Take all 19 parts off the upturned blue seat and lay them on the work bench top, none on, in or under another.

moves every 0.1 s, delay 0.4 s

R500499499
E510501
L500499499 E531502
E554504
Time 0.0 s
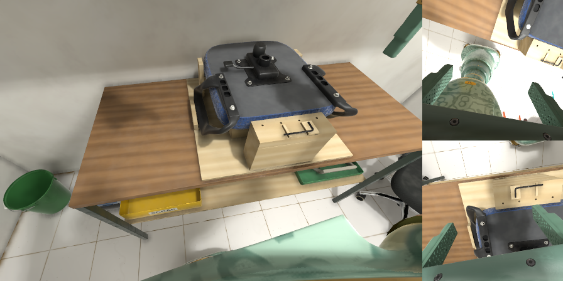C553 R591541332500600499404500473110e614486264 L490512322500600500596500527110e444482271 E484553

E562504
E548503
hold
R500500500
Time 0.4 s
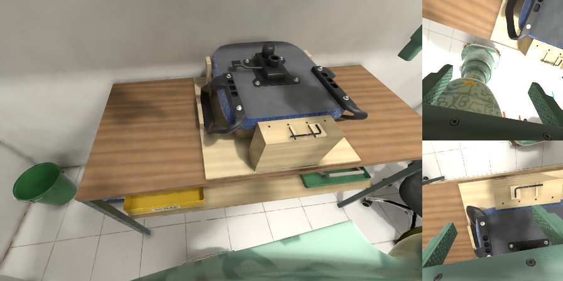C553 R598540325500600499402499480110e616486255 L497512322500600500598500520110e447482275 E488554

hold
hold
hold
hold
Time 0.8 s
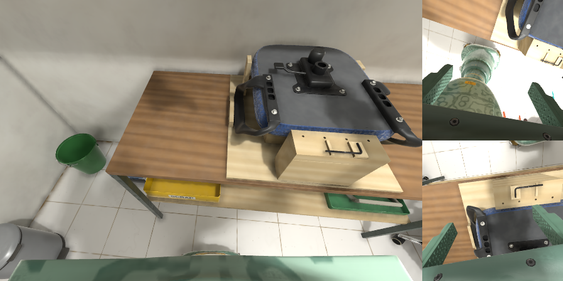C554 R614540304500600499400500499110e618486232 L514512321500600500600500500110e456481285 E500554

hold
R500500499
R501501497500501501500
R503503495501503502500
R505506492501505504500e509511491
R506509490501507505500e512517489
R506512489501508506500e513520487
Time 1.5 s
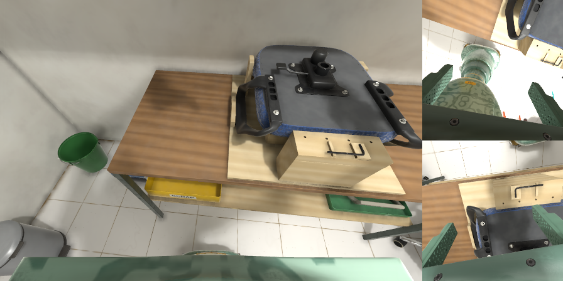C554 R615540303499600499400499500110e618486231 L515512321500600500600500500110e456481285 E500554

R505515489501508508500e514524487
R502519490501508510500e516529488
R497522492500508511500e517533491
R492524495499507511500e516536495
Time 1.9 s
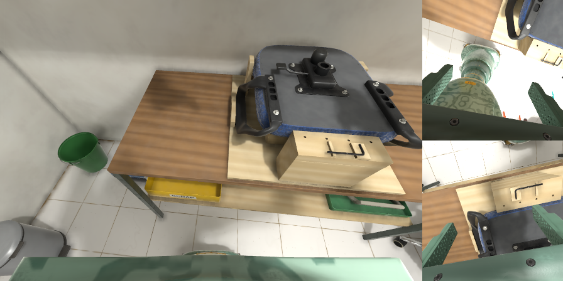C554 R617544300493600501401493509110e622490227 L515512321500600500600500499110e456481285 E500554

R486525499499505511500e515539500
R480524503499503511500e514541506
R473523507498501510500e512540513
R467520510497499509500e510539520
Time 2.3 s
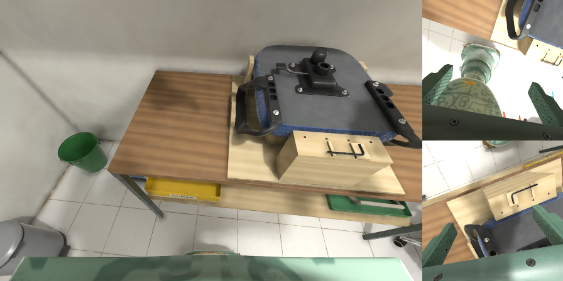C554 R617553296478597504405477520110e629503222 L515512321500600500600500500110e456481285 E500554

R462516513497497508500e507535528
R459511515498495505500e505528533
R457507515498493502500
R456501514499492500500e498516541
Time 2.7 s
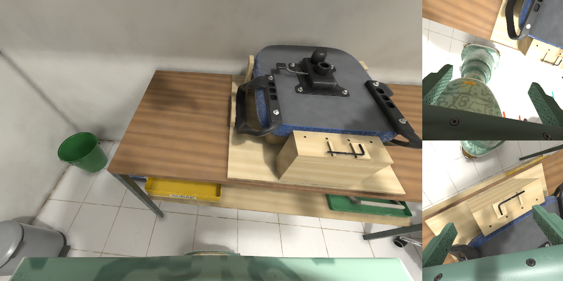C554 R607563298463593503410463525110e635521224 L515512321500600500600500500110e456481285 E500554

R457498512499492497500e495510542
R461495510500492494500e492497540 Le499500501
R464493508501492492500e490489539
R469491507502493490500e489485535
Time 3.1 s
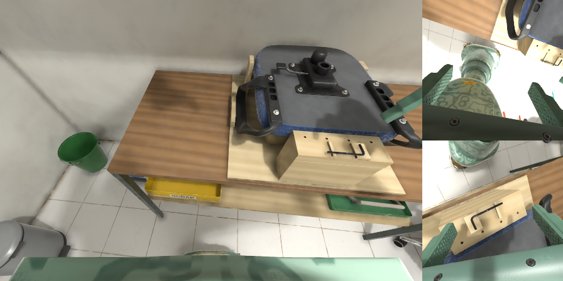C554 R589567305458590496411459518110e637534238 L515512321500600501600500500110e456481285 E500554

R474491505503495489500e488482531
R479490503503496489500e488479526
R483490502503496489500e486478521
R487491501504497489500e488480517
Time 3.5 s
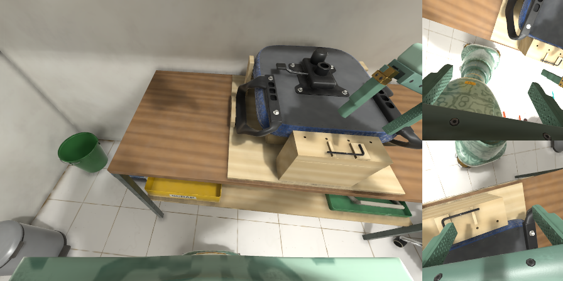C554 R572565309468594491405469507110e633534256 L515512321500600500600500500110e456481285 E500554

R491493501504498490500e490482512
R494493501503499492500e491481508
R496494500503500494500
R497496500502500495500
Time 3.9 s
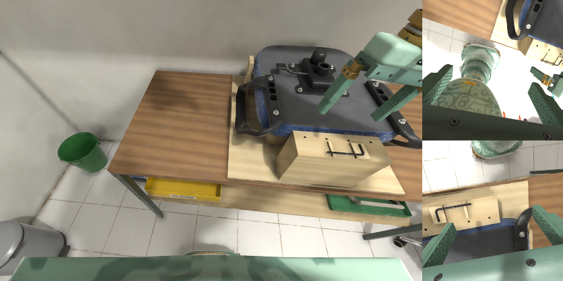C554 R563561310486599494401486499110e627525269 L515512321500600500600500500110e456481285 E500554

hold
hold
R500499500
hold
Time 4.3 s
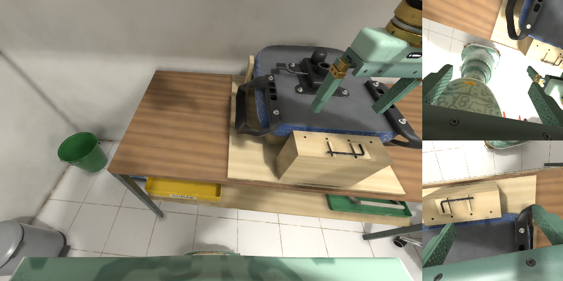C554 R561559311498600500400498498110e623518273 L515512321500600500600500500110e456481285 E500554

hold
hold
hold
R497501500501500500496 L496506498500499500496
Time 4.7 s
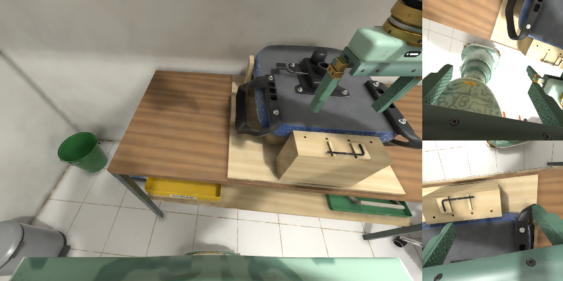C554 R561559311500600499400500498110e622517274 L515512321500600500600500500110e456481285 E500554

R494503502501500500485 L491515496500498500485
R488506505 L484527495500497500500
R484509508500500500484 L479537493500496500488
R479511510 L475543491500495500500
R474513512500500499484 L474546490500495500488
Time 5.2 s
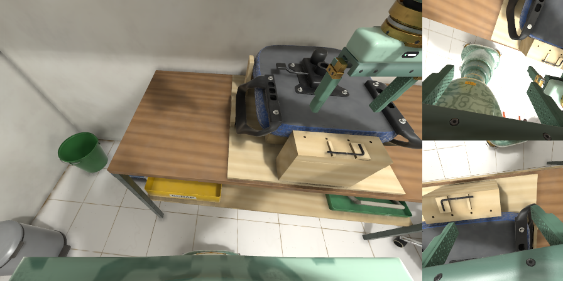C554 R560559311500600500400500498095e622517274 L513514320500600501600500501096e455482286 E500554

R472513513 L473547490500495500500
R470512513500500500487 L472546489499495500487
R469509514 L469542487499495500500
R469507514501500501489 L464537486500495500488
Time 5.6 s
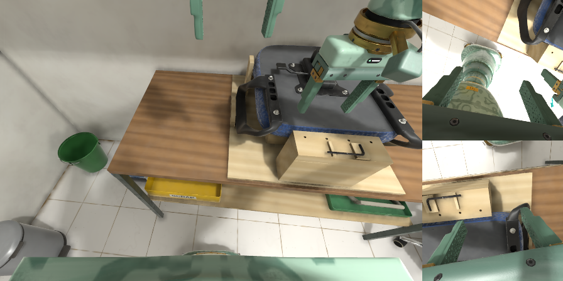C554 R552564315500600500400500498065e617517280 L504531317500600501600500507072e439487293 E500554

R469506514 L459530484500495500500
R468505514501500500490 L455526483499495501488
R469504514 L453525482499495501500
R471504514501500500493 L453525482500495501490
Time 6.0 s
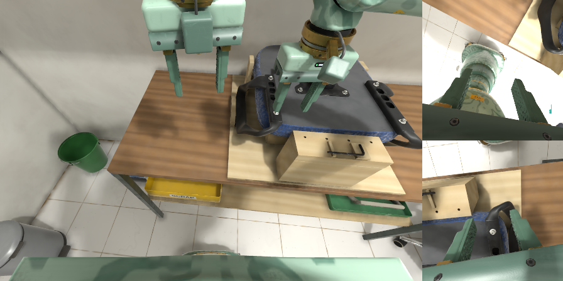C554 R539569321501600499400501498039e607517291 L491551312500600501599500515047e422497298 E500554

R475504511 L456524483500495500500
R480503508 L460521484499495500496
R487502506 L470515488499497501500
R492501504 L482509492500498501500
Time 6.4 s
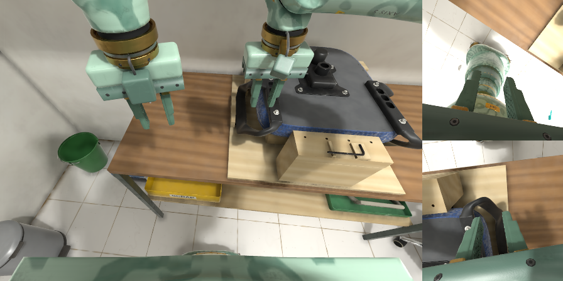C554 R525571328501600500400501498022e594518300 L471563304500600501597499522024e402505295 E500554

R497500502 L493504496
R500499500500500500497 L498501499
R500499499500500500497
hold
